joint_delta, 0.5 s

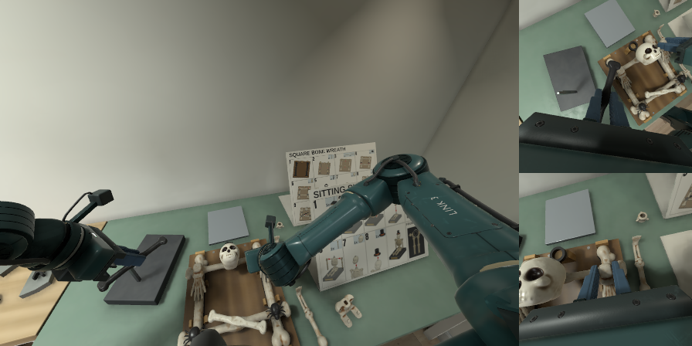R joints 86 31 -122 126 -153 78 113, 417 -105 73, 63 0 -78, 2 -100 1, 24. L joints 82 71 -81 134 -100 67 20, 390 188 210, 32 -33 -89, -71 -71 1, 15. Torso joints 492. Base. Camera 116 -22 570, 81 -21 -55, -25 -97 0

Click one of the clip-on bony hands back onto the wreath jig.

R551515551458724431400476 L498500499500497498500485 T502 B500500500
